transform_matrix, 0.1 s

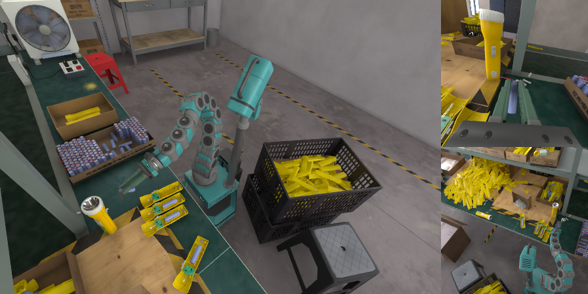R 527 89 93, 96 9 -27, 11 -99 5, 16. Camera 553 631 829, -49 -49 -72, -77 63 9
matrix: 0.267 0.107 0.958 0.527 0.077 -0.993 0.089 0.089 0.961 0.050 -0.273 0.093; gripper: 0.016

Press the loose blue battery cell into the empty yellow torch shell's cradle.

matrix: 0.327 -0.014 0.945 0.493 -0.003 -1.000 -0.013 0.087 0.945 0.002 -0.327 0.098; gripper: 0.000
